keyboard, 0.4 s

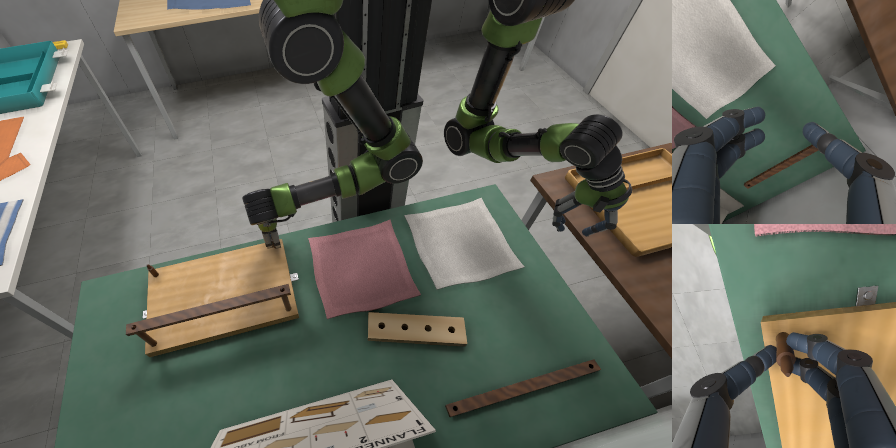R -224 916 624, 1 100 -5, 25 -5 -97, 4, tips 0 -13 144, 12 11 146, -12 4 146. L 513 705 500, 0 100 0, 89 0 -45, 36, tips 0 27 145, 12 -26 147, -12 -26 146. Base. Camera 1773, -3 80 60, 100 4 0

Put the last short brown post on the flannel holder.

R> z2 thumb 0 -8 2 index 0 12 5 middle 0 2 0
